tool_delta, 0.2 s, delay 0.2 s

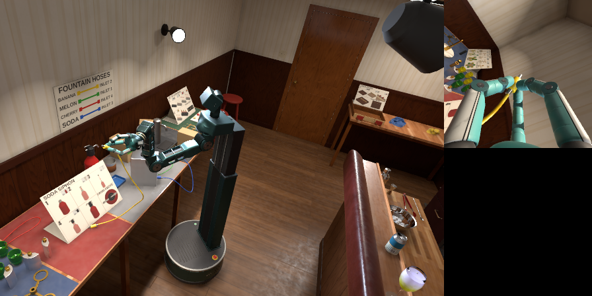R -426 775 1116, -74 -10 -66, -49 -59 64, 9, tips 0 -17 152, 5 3 147, -14 8 151. Base. Camera 2223, 9 53 84, 99 -16 0

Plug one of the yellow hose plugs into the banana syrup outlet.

R585561512490509506491t500513493i495497496m513489491
